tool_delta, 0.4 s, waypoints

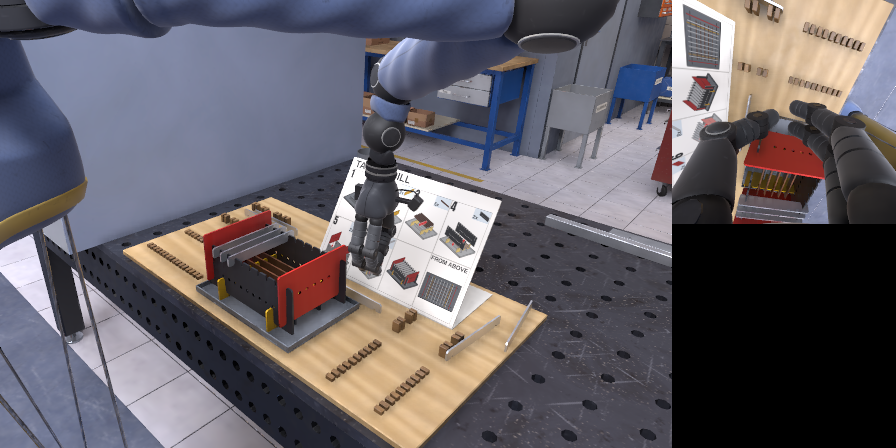R 87 524 916, -2 100 -2, -52 -3 -86, 12, tips 0 -18 176, 15 16 178, -15 16 178. Base. Camera 725, 1 44 90, 100 -2 0

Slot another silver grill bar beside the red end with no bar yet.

R585463509499499552500t500500500i500500500m500500500
